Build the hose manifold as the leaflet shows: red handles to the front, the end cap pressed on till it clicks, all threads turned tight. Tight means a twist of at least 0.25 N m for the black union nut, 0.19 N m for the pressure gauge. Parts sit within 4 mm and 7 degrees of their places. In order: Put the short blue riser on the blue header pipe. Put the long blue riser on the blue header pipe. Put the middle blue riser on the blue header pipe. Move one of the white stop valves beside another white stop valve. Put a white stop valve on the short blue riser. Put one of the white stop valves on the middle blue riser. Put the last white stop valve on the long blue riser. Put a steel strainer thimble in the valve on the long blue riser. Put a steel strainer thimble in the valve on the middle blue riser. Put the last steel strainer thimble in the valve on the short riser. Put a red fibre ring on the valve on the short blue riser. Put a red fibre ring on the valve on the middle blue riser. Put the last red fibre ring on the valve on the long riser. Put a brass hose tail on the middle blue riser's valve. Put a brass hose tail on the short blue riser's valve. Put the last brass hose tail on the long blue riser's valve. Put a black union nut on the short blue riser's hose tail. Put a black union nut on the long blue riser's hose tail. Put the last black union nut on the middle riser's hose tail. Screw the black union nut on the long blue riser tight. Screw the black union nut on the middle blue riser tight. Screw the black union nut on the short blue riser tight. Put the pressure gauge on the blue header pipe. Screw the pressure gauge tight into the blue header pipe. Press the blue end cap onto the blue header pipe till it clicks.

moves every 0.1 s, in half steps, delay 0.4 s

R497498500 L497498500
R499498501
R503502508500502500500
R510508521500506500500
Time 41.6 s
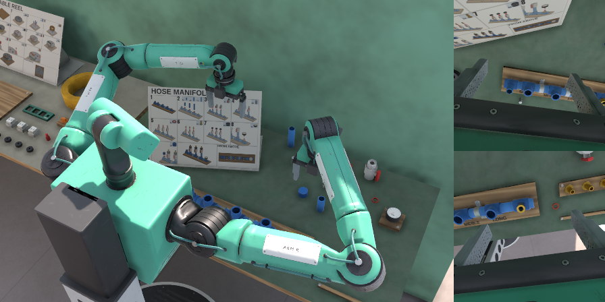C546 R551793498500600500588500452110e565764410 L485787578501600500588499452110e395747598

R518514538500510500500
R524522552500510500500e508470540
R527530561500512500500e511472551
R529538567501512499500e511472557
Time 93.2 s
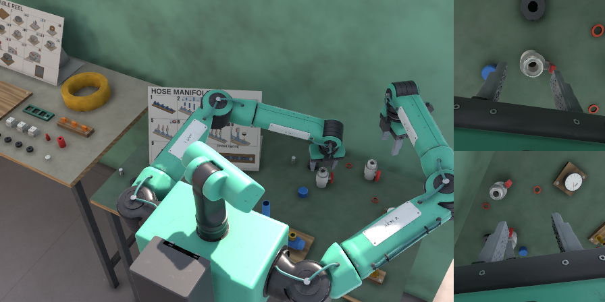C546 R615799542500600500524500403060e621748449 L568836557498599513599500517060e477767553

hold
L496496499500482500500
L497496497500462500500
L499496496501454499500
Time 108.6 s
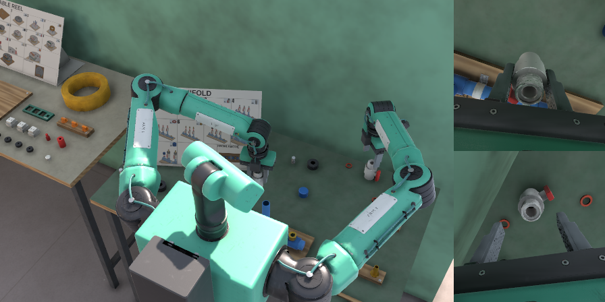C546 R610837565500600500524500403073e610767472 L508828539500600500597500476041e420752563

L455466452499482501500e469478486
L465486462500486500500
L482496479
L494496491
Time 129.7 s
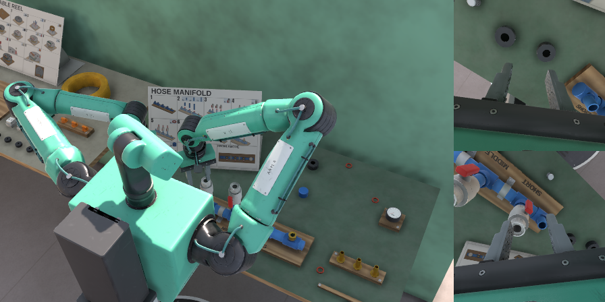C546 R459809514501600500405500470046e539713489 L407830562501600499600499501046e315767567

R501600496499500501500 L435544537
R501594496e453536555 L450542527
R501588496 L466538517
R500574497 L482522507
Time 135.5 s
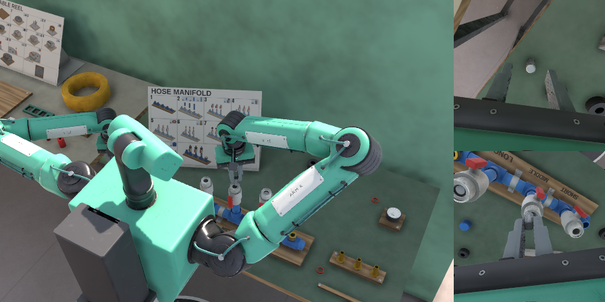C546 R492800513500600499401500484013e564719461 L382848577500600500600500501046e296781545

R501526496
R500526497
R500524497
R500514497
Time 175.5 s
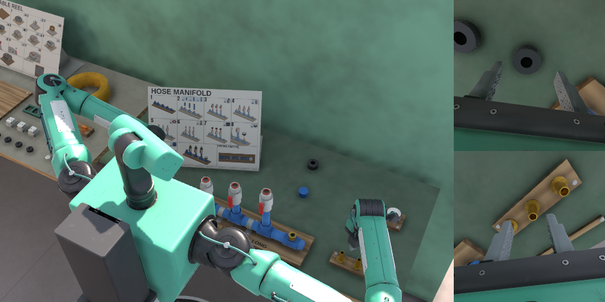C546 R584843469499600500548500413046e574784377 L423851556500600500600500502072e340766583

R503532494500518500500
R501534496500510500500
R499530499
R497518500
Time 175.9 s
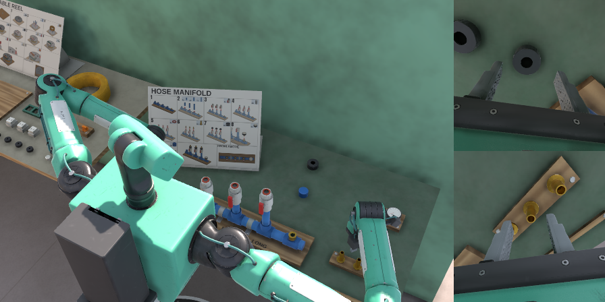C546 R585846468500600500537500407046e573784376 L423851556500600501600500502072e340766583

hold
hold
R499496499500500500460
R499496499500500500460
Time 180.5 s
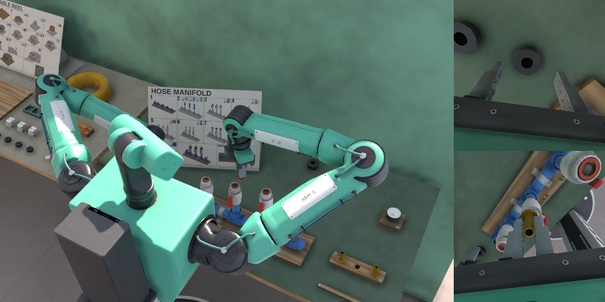C546 R496798516500600500533500406014e574737465 L423851557500600500600500502072e340766583

R476512487
R475518489
R480520491
R490520493
R496520496
R500518497
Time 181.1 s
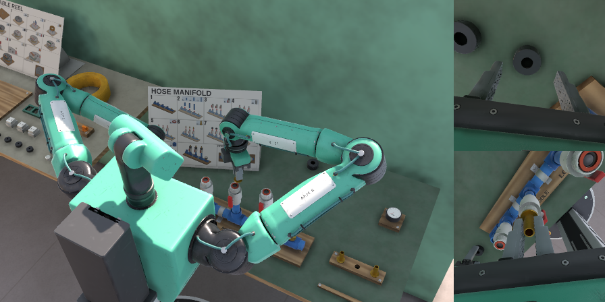C546 R493801514500600500533500406014e572736468 L423851557500600500600500502072e340766583

R500514497
hold
R500504497
hold
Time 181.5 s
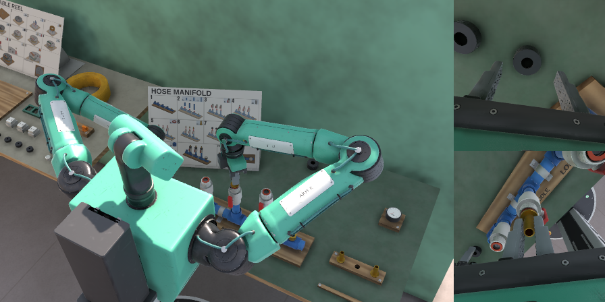C546 R491805514500600500533500406014e572738471 L423851557500600500600500502072e340766583

hold
R501504499500500500520
hold
R500502497
hold
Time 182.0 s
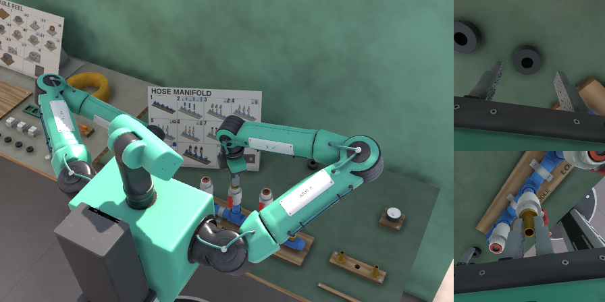C546 R491806514500600500533500406014e572738471 L423851557500600500600500502072e340766583

hold
hold
R501482499500500500512
R501456499e497478486
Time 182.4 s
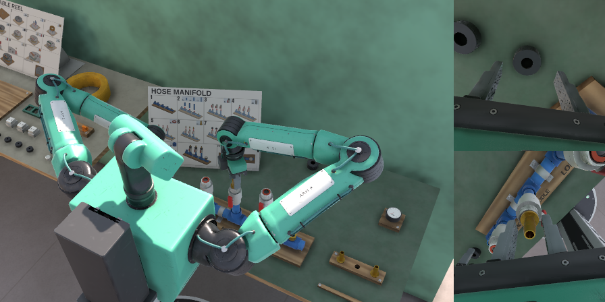C546 R491806514500600500533500406034e572738471 L423851557500600500600500502072e340766583

R516438490e504476465
R540436478e521490436
R567456465
R586486456
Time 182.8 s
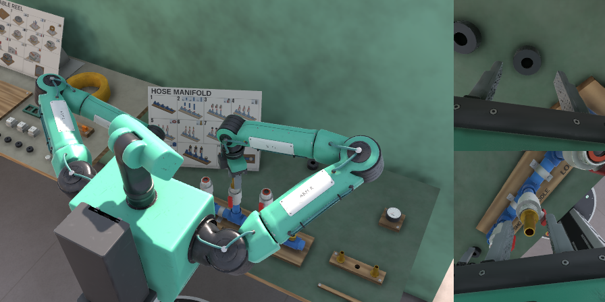C546 R492802514500600500533500406046e572736470 L423851557500600500600500502072e340766583

R595508454
R595520454e540556395
R592526454e531558393
R591526455e523562395
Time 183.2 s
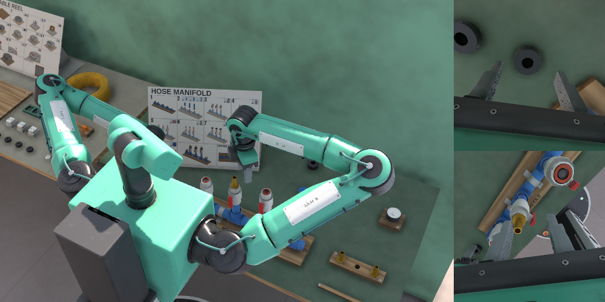C546 R505793507500600500533500406046e579739452 L423851557500600500600500502072e339766583

R592526454e514566398
R593528452e506564398
R595528454
R593526455
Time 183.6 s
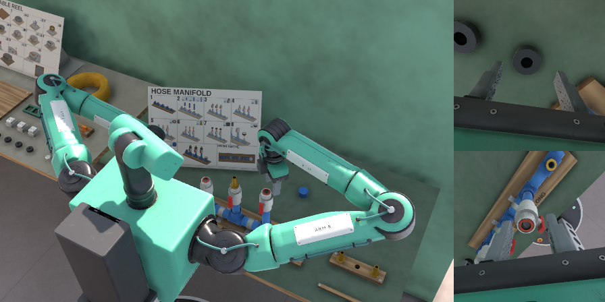C546 R525798498499600500533501406046e586752429 L423851556500600500600500502072e339766583

R591528455
R589530456
R588538458
R584552459
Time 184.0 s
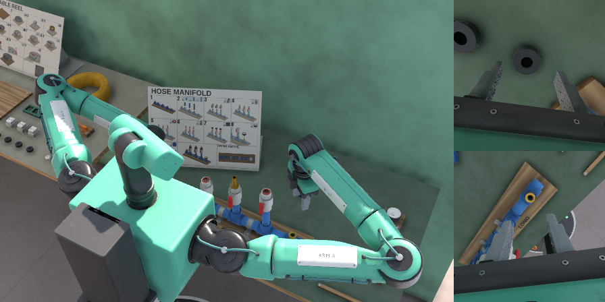C546 R545804488499600500533500406046e586766406 L423851556500600500600500502072e340766583

R571568466
R555580473
R537590480
R520592489
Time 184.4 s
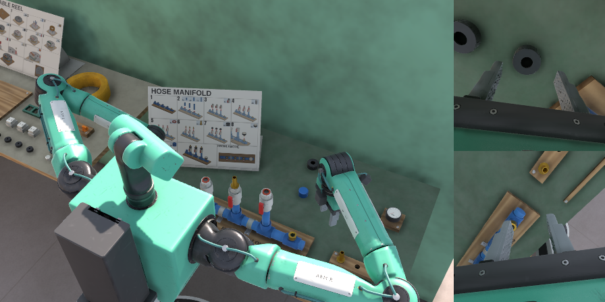C546 R564813479499600500533500406046e581777389 L423851556500600500600500502072e340766583

R507584496
R501570499
R499544499
R497518497
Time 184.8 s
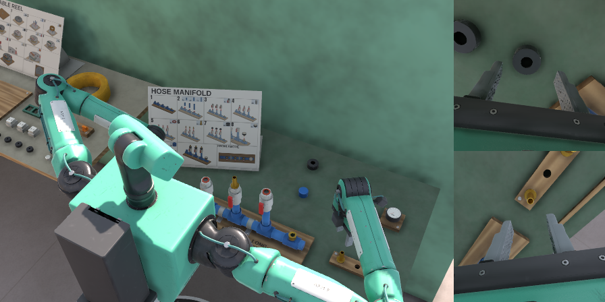C546 R573832474499600500533500405046e577781382 L423851556500600500600500502072e340766583

hold
hold
hold
hold
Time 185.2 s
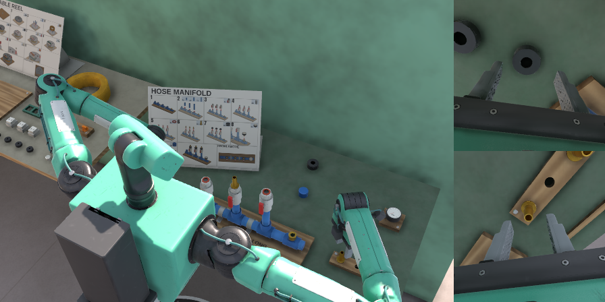C546 R574843474500600500533500405046e577781382 L423851556500600500600500502072e340766583

hold
R497498503
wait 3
R499520499
R497542497
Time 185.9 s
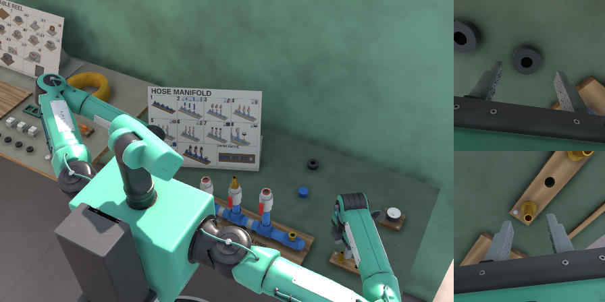C546 R573843474500600500533500406046e577781382 L423851556500600500600500502072e340766583

R499546499
R499538499
R499520499
hold
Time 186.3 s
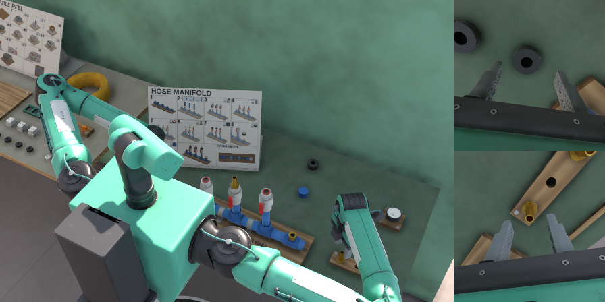C546 R573846475500600500533500405046e577781383 L423851556500600501600500502072e340766583

hold
R499498499501500499460
R499498499500500500460
R499498499500500500460
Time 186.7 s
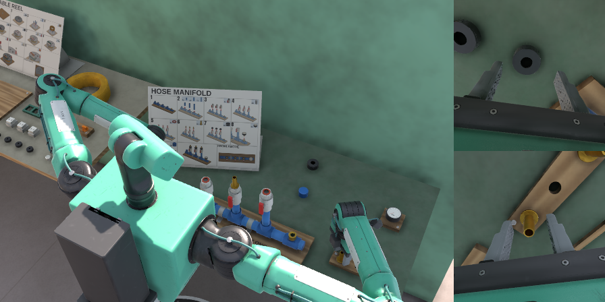C546 R573853474500600500533500405046e578781383 L423851556500600500600500502072e340766583

R497498500500500500477
hold
hold
R499498499
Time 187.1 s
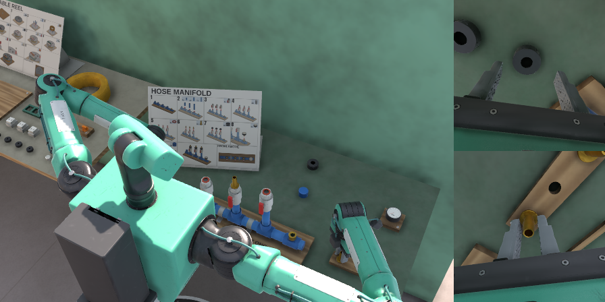C546 R573853474500600500533500405015e578781383 L423851556500600500600500502072e340766583

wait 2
R494472506
R487446518
R472442545
R457450571
R449458585
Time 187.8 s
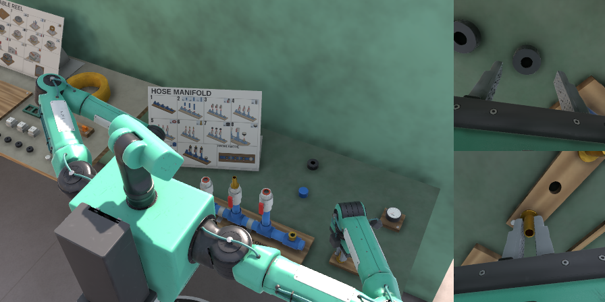C546 R573852474500600500533500405014e578781383 L423851556500600500600500502072e340766583

R445464589
R446466588e529472612
R446468588e521468617
R446468588e514470616
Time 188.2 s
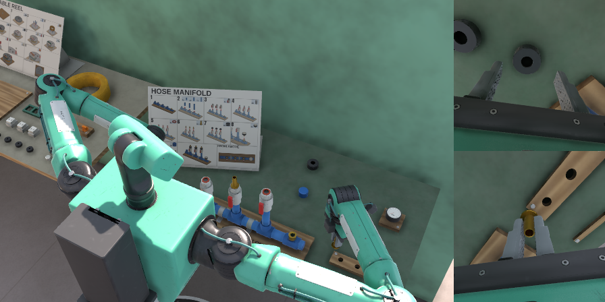C546 R567841486500600500533500405014e584778398 L423851556500600501600500502072e340766583

R445468586e505472616
R440468582
R433466578
R425464566
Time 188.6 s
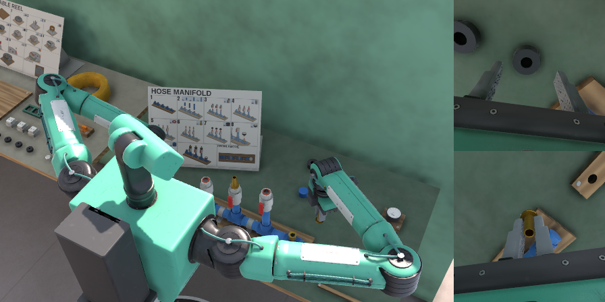C546 R555834506500600499533499406014e589771423 L423851556500600501600500502072e340766583

R415464553e480470596
R408466538e476470589
R402466524e474470579
R398466508
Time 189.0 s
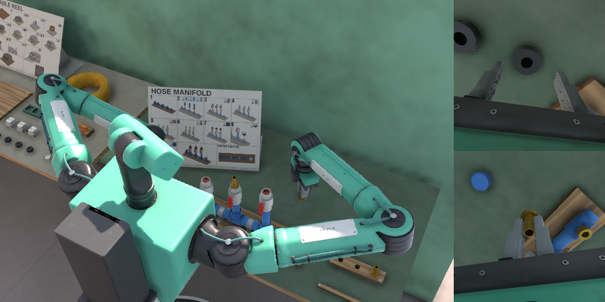C546 R542827524500600499533499406014e588766447 L423851557500600500600500502072e340766583

R397466498
R397470493
R397470493
R397468493e452464571
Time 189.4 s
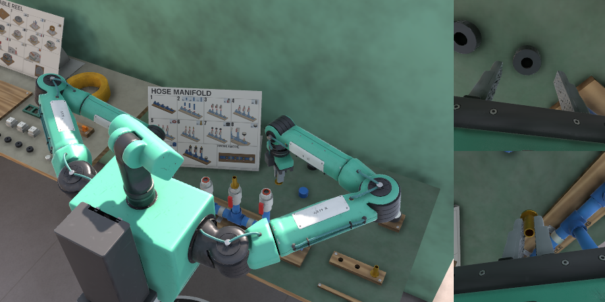C546 R522820531500600500533500406014e582759464 L423851557500600500600500502072e340766583

R395468491e446460571
R401470491e445466566
R408472493e443474562
R424478494e449478551
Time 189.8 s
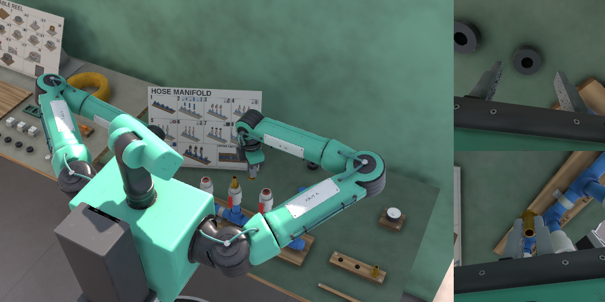C546 R499813531500600500533500406014e573752480 L423851557500600500600500502072e340766583

R442482496e459482535
R467488496
hold
hold
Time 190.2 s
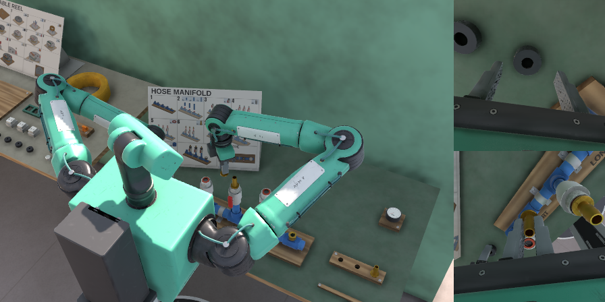C546 R478807530501600500533500406014e561745493 L423851557500600500600500502072e340765583

hold
hold
hold
R501500496
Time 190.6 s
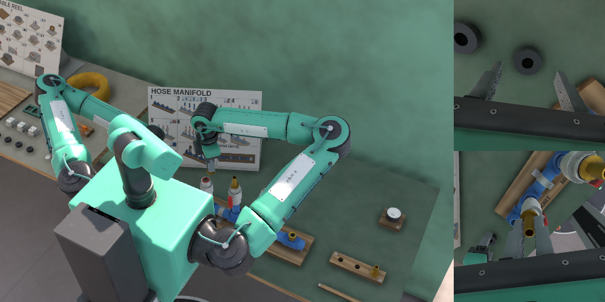C546 R472806529500600500533500406014e558743495 L423851557500600500600500502072e340766583

hold
hold
hold
R489504491
R477512489
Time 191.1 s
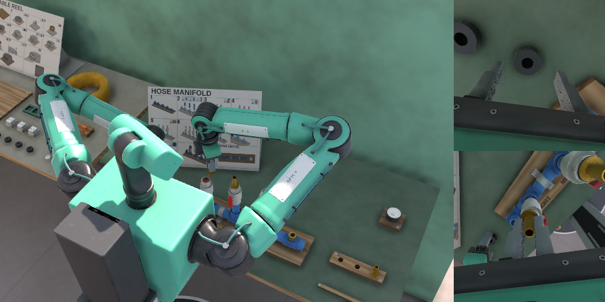C546 R473806529500600500533500406014e558744495 L423851557500600500600500502072e339766583

R476516490
R482520490
R490520493
R499518496
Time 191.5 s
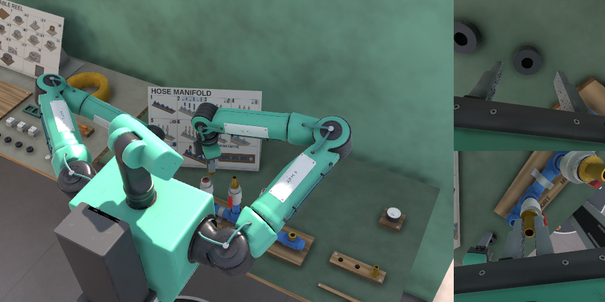C546 R471807528500600500533500406014e557744497 L423851557500600500600500502072e340766583

R501516496
R500514497
hold
R500504497
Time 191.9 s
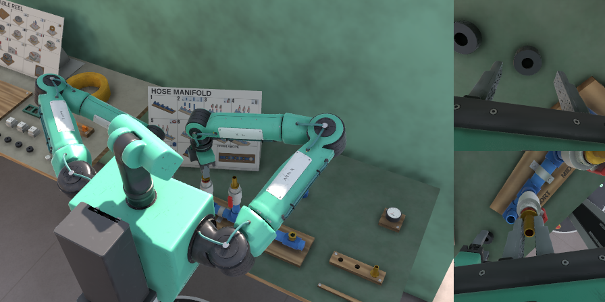C546 R468811527500600500533500406014e555745500 L423851557500600500600500502072e340766583

hold
hold
R501504499500500500520
hold
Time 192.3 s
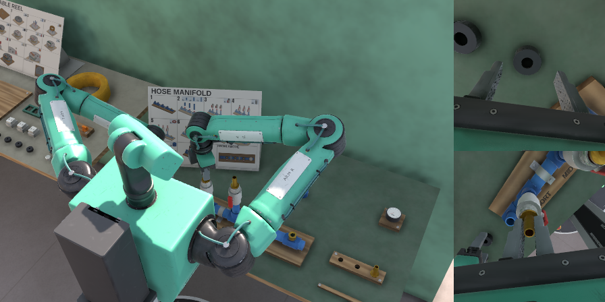C546 R468813527500600500533500406014e555746500 L423851557500600500600500502072e340766583

hold
hold
hold
hold
R500484497500500500512
